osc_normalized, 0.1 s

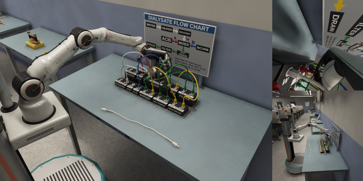R 787 -163 122, -40 -80 -46, 90 -44 -1, 0, tips 24 56 154, 27 73 156, 10 64 89, -15 61 80, -31 59 72. Base. Camera 0 -1036 836, 45 68 -57, 82 -58 -5

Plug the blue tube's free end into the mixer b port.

[-0.001, 0.003, -0.011, 0.004, -0.001, 0.001, 1.00, 0.000, 0.000, 0.000, 0.000, 0.000, 0.000, 0.000, 0.000, 0.000, 0.000, 0.000, 0.000, 0.000, 0.000, 0.000, 0.000, 0.000, 0.000]
